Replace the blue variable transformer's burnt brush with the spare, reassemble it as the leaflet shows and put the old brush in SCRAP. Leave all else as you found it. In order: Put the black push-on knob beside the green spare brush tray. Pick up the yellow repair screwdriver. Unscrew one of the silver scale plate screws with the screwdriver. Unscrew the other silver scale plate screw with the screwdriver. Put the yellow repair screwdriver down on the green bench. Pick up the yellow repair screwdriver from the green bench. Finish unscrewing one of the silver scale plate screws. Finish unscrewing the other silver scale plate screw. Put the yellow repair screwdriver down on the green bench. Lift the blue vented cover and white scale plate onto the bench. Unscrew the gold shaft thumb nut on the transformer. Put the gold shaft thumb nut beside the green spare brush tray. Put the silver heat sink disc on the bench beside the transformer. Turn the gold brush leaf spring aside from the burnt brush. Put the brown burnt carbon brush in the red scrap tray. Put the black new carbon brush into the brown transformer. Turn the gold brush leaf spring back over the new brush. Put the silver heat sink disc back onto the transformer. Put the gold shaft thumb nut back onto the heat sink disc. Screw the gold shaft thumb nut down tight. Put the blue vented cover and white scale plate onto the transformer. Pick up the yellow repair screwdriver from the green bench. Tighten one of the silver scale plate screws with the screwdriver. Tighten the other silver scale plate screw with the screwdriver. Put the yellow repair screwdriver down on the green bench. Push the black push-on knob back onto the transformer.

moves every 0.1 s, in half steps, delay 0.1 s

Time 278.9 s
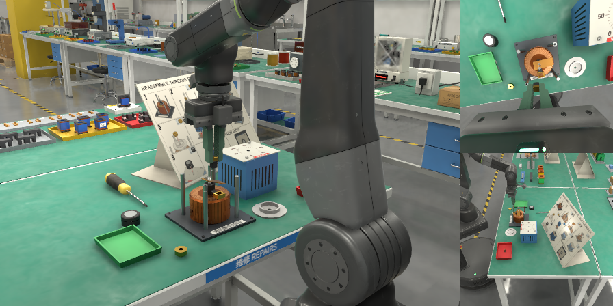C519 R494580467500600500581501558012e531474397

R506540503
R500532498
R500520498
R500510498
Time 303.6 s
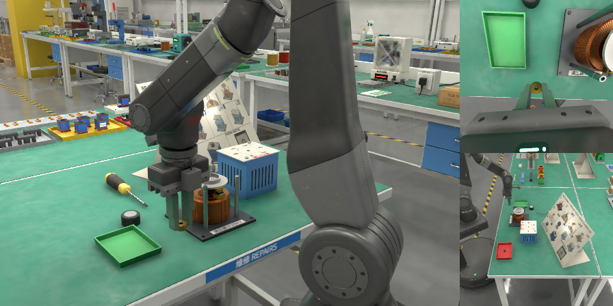C519 R478600439500600500565500576022e523475393

R507434519500402500500
R509436522500398500500
R510444528500398498500
R513454534500398498500
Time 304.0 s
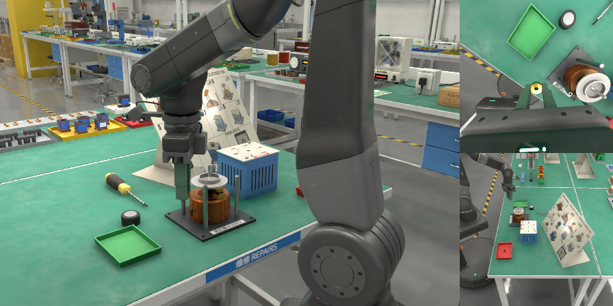C519 R479586443499600500502500600022e532473389

R515470545500398500500
R518480553502396500500
R521488562502396500500
R522492564502398500500
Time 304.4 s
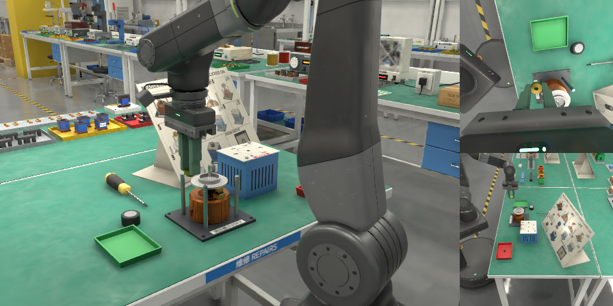C519 R482578452500600500432500573022e532473390

R522494566500398500500
R522494564500398500500
R522496564502400500500
R521498558502406500500
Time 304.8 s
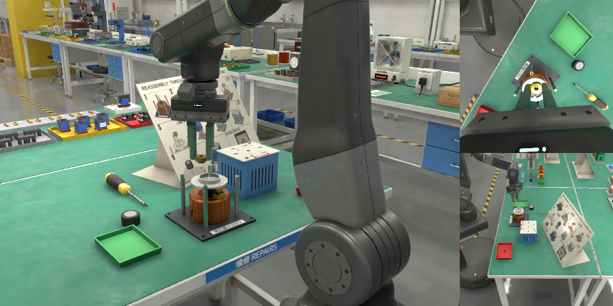C519 R487577467500600499400500506022e529474397

R514506537502438500500
R506514515502472500500
R502512502500490500500
R500506500500496500500
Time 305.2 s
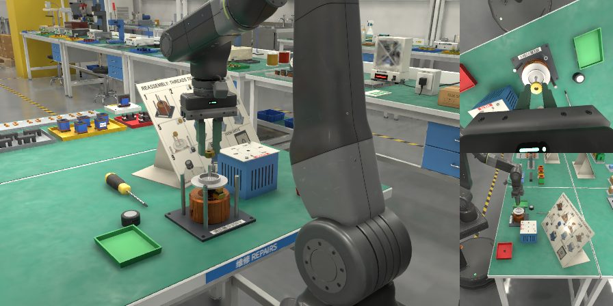C519 R490578476500600500408500460022e526476403

hold
hold
hold
R500502498
R500506498
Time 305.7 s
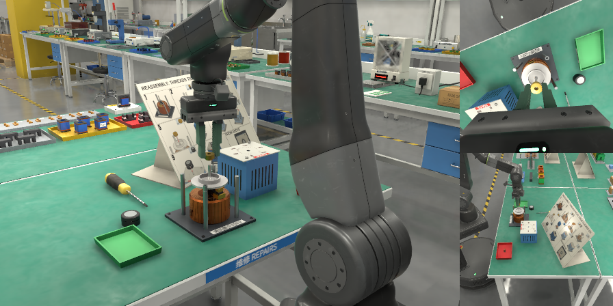C519 R489579476500600500409500458022e526476403

R500512498
R500516498
R500516498
R500512498
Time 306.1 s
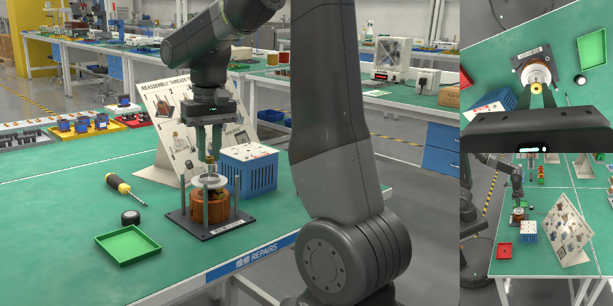C519 R489582476500600500409500458022e525476404

R500508498
R500506498
hold
hold
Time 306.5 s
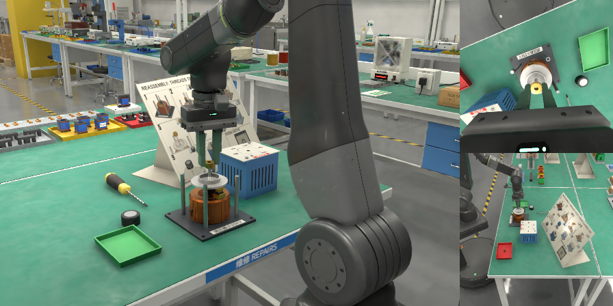C519 R489584476500600500409500458022e524477405

hold
R502504498
R502514498
R500522498
R500526498
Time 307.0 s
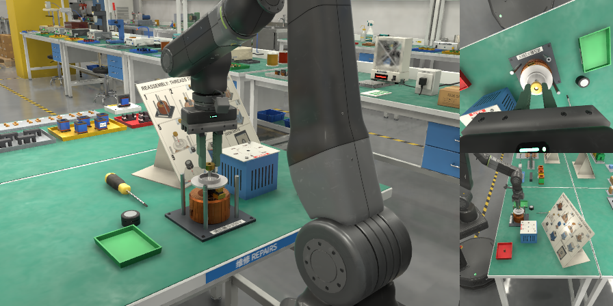C519 R490586476500600500409500458022e524477406

R500522498
R500514498
hold
hold
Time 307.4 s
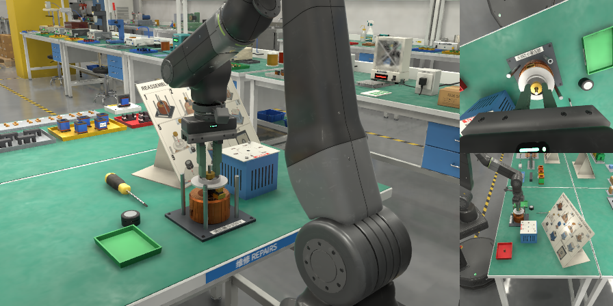C519 R490590476500600500409500458022e522478408

R500502498500524500500
R500502498500550500500
R500502498500578500500
R500502498500600500500
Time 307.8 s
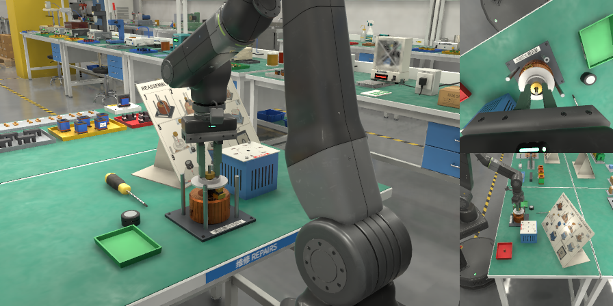C519 R490590476500600500403500475022e522478408

R500502498500610500500
R500502498500612500500
R500502498500614500500
R500502498500614500500
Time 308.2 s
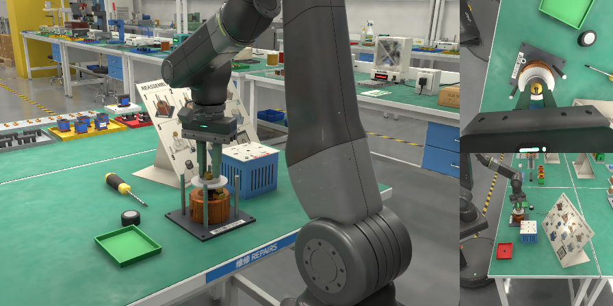C519 R490590476500600500413500549022e522478408

R500502498500612500500
R500502498500612500500
R500502498500614500500
R500502498500614500500
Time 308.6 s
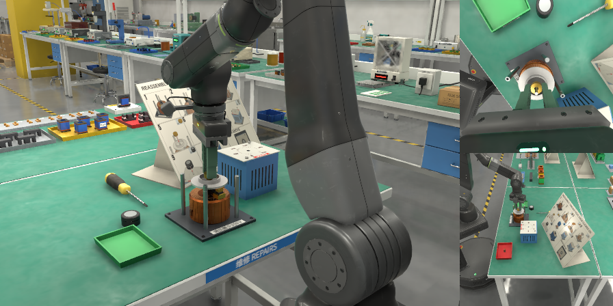C519 R490591476500600500478500598022e522478408

R500502498500612500500
R500502498500612500500
R500502498500612500500
R500502498500614500500
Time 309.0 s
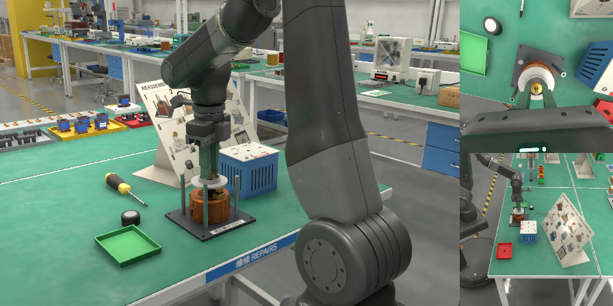C519 R490591476500600500558500582022e522478408

R500502498500614500500
R500502498500612502500
R500502498500612502500
R500502498500612500500
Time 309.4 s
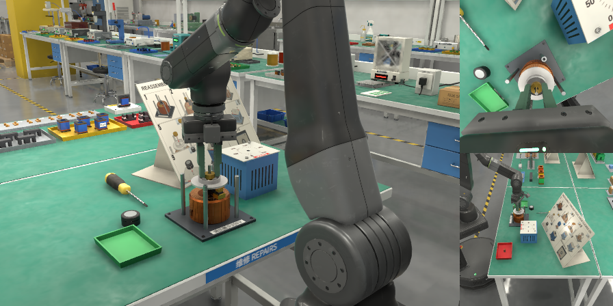C519 R490591476500600500599500512022e522478408

R500502498500614500500
R500502498500614500500
R500502498500612500500
R500502498500612500500
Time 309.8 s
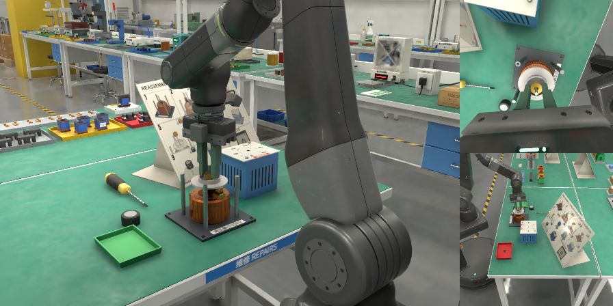C519 R490591476500600500576500435022e522478408

R500502498500614500500
R500502498500614500500
R500502498500612500500
R500502498500608500500
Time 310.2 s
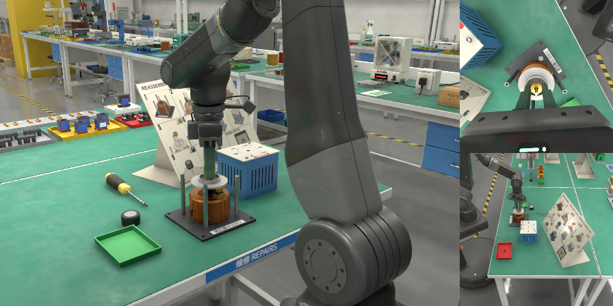C519 R490591476500600500503500400022e522478408

R500502498502590500500
R500502498502566500500
R500502498500536500500
hold
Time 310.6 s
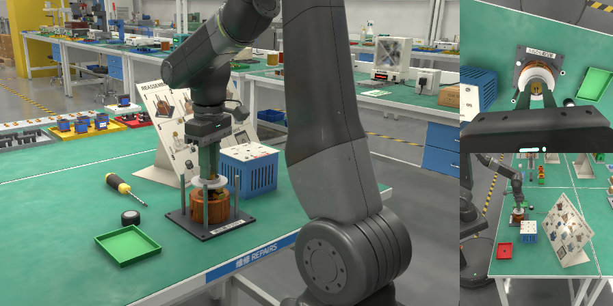C519 R490591476500600500441500419022e522478408

hold
R500502498500502500510
hold
R500502498500500500500
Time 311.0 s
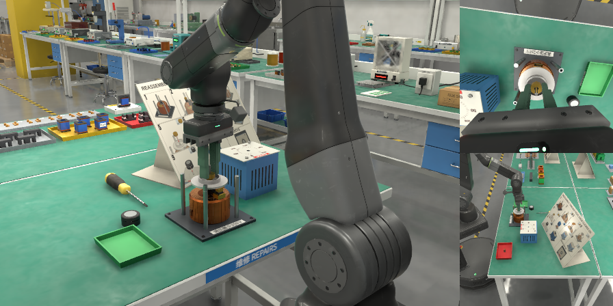C519 R490591476500600500437500423022e522478408

hold
hold
hold
R500498498500496500500
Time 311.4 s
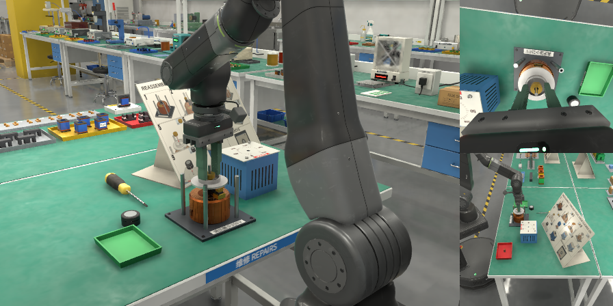C519 R490591476500600500437500423032e522478408

R500498498500476500500
R500498498500452500500
R500498498500424500500
R500498498500402500500
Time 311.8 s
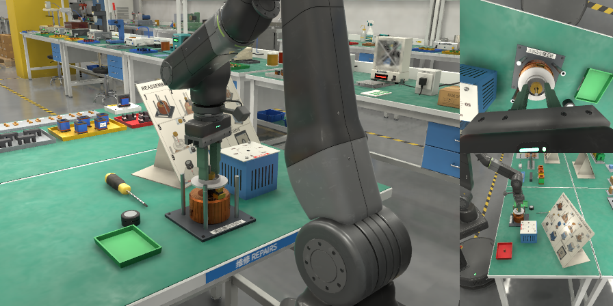C519 R490591476500600500452500412032e522478408

R500500498500390500500
R500500498500388500500
R500498498500388500500
R500498498500390500500
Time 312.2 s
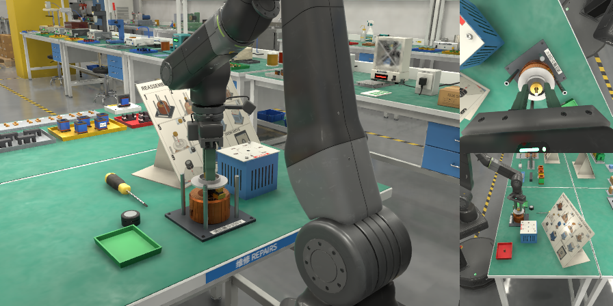C519 R490591476500600500527500404032e522478408

R502498498500390500500
R502498498500388500500
R500498498500388500500
R500500498500388500500
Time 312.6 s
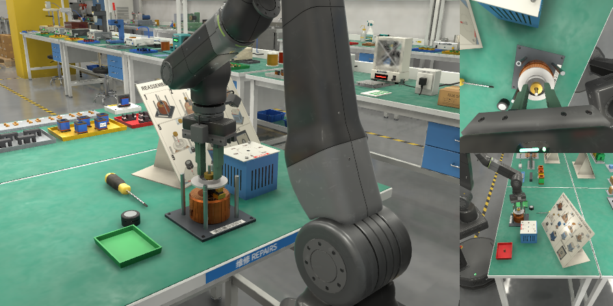C519 R490591476500600500589500455032e522478408

R500500498500388500500
R500498498500390500500
R500498498500390500500
R500498498500388500500
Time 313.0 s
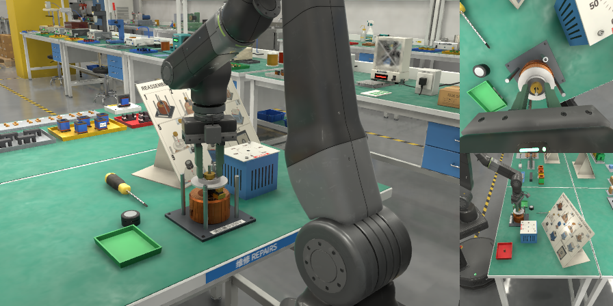C519 R490591476500600500593500536032e522478408

R500498500500388500500
R500498500500390500500
R500500498500390498500
R500498498500388500500
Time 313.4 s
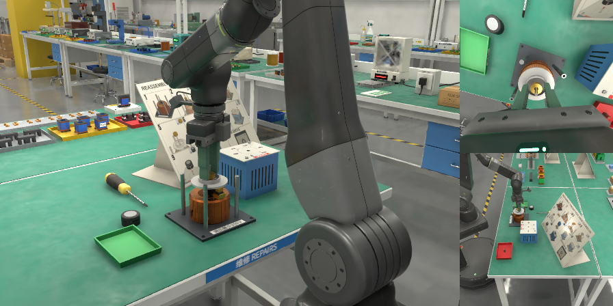C519 R490591476500600500536500593032e522478408

R500498498500388500500
R502498498502388500500
R500498498502388500500
R500498498500390500500
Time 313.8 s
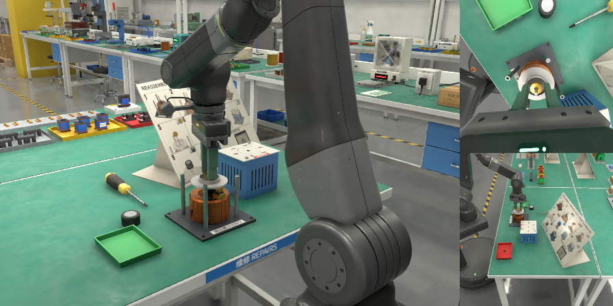C519 R490591476500600500455500589032e522478408

R500500498500390500500
R500500498500388500500
R500498498500388500500
R500498498500392500500
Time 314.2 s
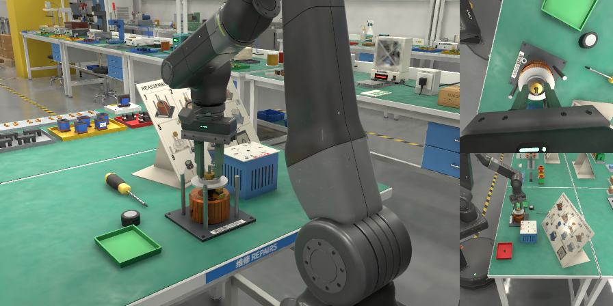C519 R490591476500600500404500527032e522478408

R500498498500412500500
R500498498500436500500
R500498498500466500500
hold
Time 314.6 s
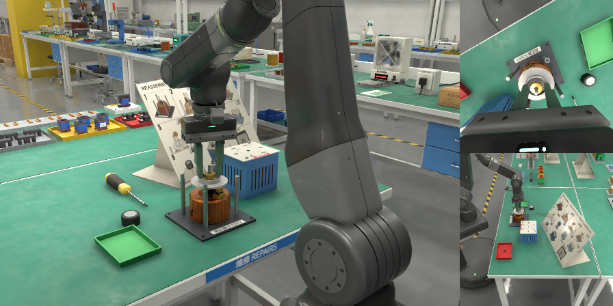C519 R490590476500600500407500463032e522478408

hold
R500500500500500500468
hold
hold
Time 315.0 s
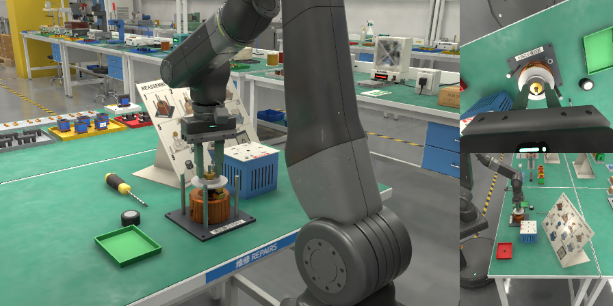C519 R490591476500600500409500458032e522478408

hold
hold
hold
R500498498502504500500
R500498498502524500500
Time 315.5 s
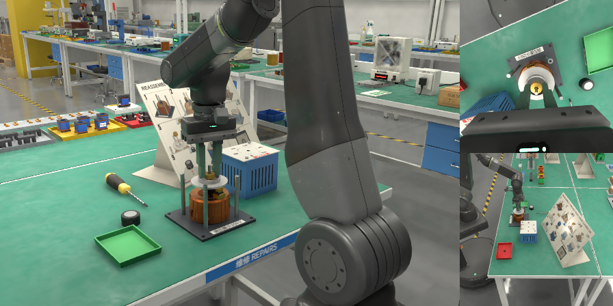C519 R490591476500600500409500458024e522478408

R500496498500548502500
R500496498500576500500
R500496498500600500500
R500496498500610500500
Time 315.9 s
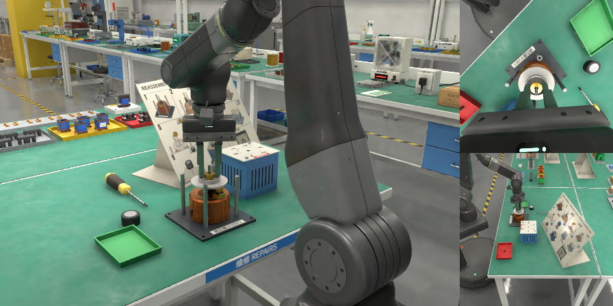C519 R490591476500600500400500501024e522478408

R500496498500610500500
R500496498500610500500
R500496498500612500500
R500496498500612500500
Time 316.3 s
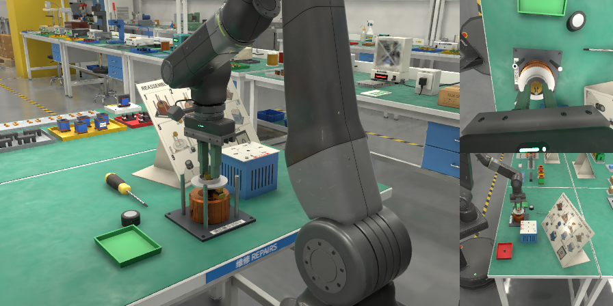C519 R490591476500600500433500574024e522478408

R500496498500612500500
R500496498500612500500
R500496498500612500500
R498496498500612500500
